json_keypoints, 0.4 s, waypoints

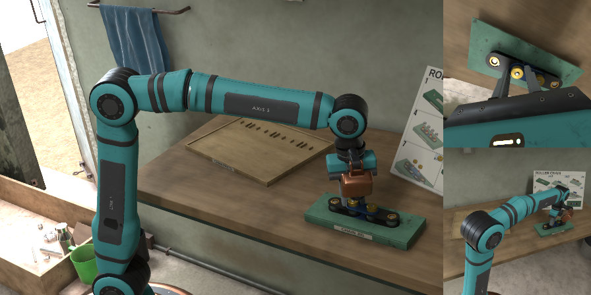R 479 -527 926, 0 0 -100, 77 -64 -1, 32. Camera -495 -1451 1809, 49 74 -46, 78 -61 -14
{"arm": {"points": [479.6, -527.6, 1045.9, 459.2, -510.8, 926.1, 499.0, -543.5, 925.8]}}

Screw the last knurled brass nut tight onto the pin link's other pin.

{"arm": {"points": [478.6, -526.6, 1046.5, 454.0, -534.0, 926.5, 503.4, -519.3, 926.5]}}
